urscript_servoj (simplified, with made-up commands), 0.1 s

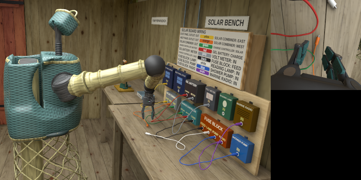R joints 114 32 55 113 102 69 1, 658 -89 72, -3 -9 -100, -94 33 0, 54. Torso joints 653. Base. Camera -94 -1675 726, 36 90 -26, 93 -36 5
servoj([1.9945, 0.5511, 0.9668, 1.9682, 1.7869, 1.1992, 0.0183])
rq_move(133)
set_torso([0.653])
set_base([0.000, 0.000, 0.0000])

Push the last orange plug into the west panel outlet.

servoj([1.9866, 0.5539, 0.9585, 1.9690, 1.7758, 1.1899, 0.0186])
rq_move(203)
set_base([0.000, 0.000, -0.0002])
